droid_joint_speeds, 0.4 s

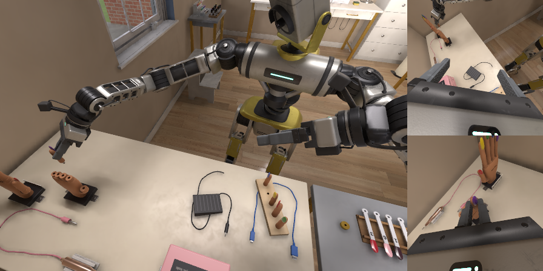R joints 55 53 -31 69 -142 62 33, 637 -532 1001, 70 -31 -64, -47 -88 -9, 14. L joints 76 39 -43 106 112 -82 124, 403 48 1161, -2 -78 -63, -82 37 -44, 110. Torso joints 398. Base. Camera 725 33 1471, -59 -31 -74, -47 88 1

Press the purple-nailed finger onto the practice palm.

[0.04, -0.03, -0.01, -0.12, -0.02, -0.04, -0.04, 1.00, 0.00, 0.00, 0.00, 0.00, 0.00, 0.00, 0.00, 0.00, 0.000, 0.000, 0.000, 0.000]
